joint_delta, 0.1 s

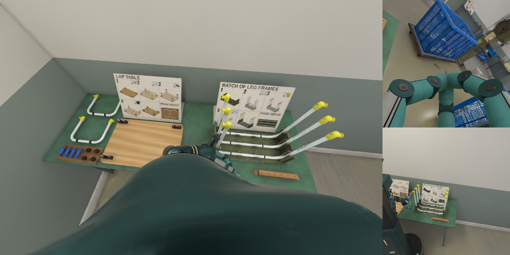R joints -9 -17 141 -78 -107 141, 159 -189 257, -63 -76 -17, -77 56 30, 0, tips 0 -6 151, 7 4 152, -7 4 152. Torso joints 601. Base. Camera 94 -13 779, 48 -10 -87, -20 -98 0

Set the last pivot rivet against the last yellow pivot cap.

R376558472411490455500t500510494i484492490m516492489 B500500500
